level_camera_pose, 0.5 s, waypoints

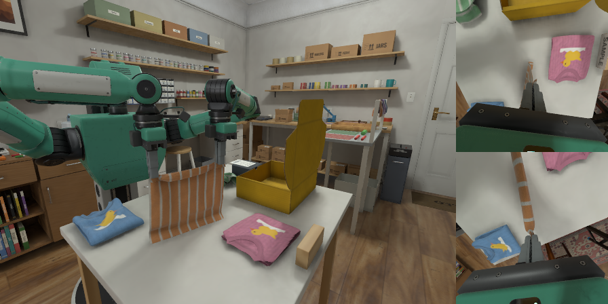R -195 191 529, 0 100 -1, 58 -1 -82, 2. L -25 191 649, -1 100 0, 57 1 -82, 2. Base. Camera 401, 0 25 97, 100 0 0
R451548382500600499558499418002 L494548412499600500557501418002 B500500500

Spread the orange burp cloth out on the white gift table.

R443539383500600499535499406002 L492539402500600500535500406001
